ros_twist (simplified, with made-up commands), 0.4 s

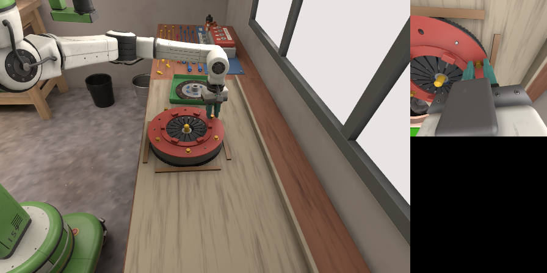R 801 318 115, 0 0 -100, 95 32 0, 23. Base. Camera 734 -451 696, 4 73 -68, 100 0 6

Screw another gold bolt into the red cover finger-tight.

twist: {linear: {x: 0.000, y: 0.000, z: 0.000}, angular: {x: 0.00, y: 0.00, z: 1.03}}
gripper: {position: 0.023}
cmd_vel: {linear: {x: 0.000, y: 0.000}, angular: {z: 0.000}}
